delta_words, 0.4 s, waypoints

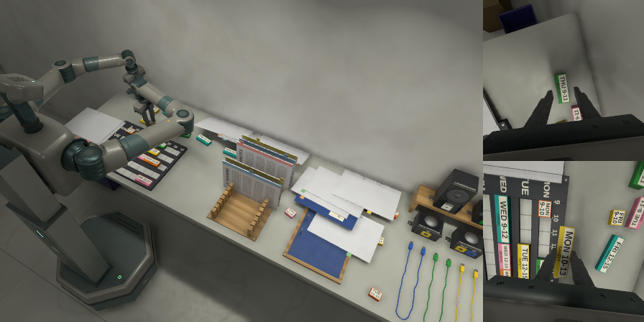R -489 1299 1335, 0 100 1, 51 -1 86, 35. L -608 1325 1626, 3 100 6, 61 -7 79, 54. Base. Camera 1387, 1 77 63, 100 -2 0

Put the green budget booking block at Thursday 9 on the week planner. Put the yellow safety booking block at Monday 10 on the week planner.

R left 34 up 1 near 53 tipnear 1 ccw 2 close 10 L up 1 near 2 tipnear 3 tipleft 2 B500500500
